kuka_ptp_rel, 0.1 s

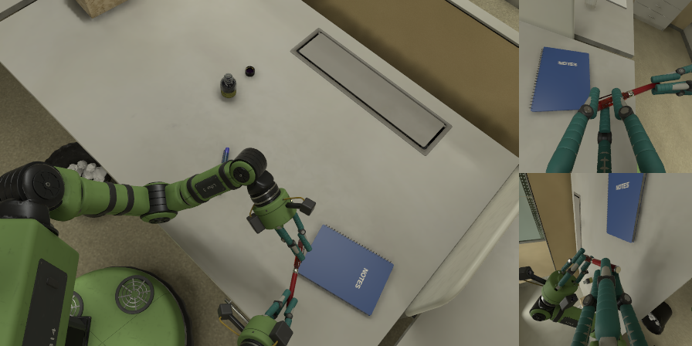R joints 64 35 -68 106 -121 42 -111, 564 36 168, 49 71 -50, 24 -66 -71, 13. L joints 35 12 3 100 -128 92 16, 600 143 165, 53 -64 -56, -23 -74 63, 21. Torso joints 622. Camera 454 -104 1103, 5 42 -90, 100 -2 5

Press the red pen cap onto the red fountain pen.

R: GRIP(3.8)
L: PTP_REL {A1 -0.07, A2 -0.27, A3 -0.43, A4 0.53, A5 -0.33, A6 0.00, A7 0.59}
L: GRIP(1.2)
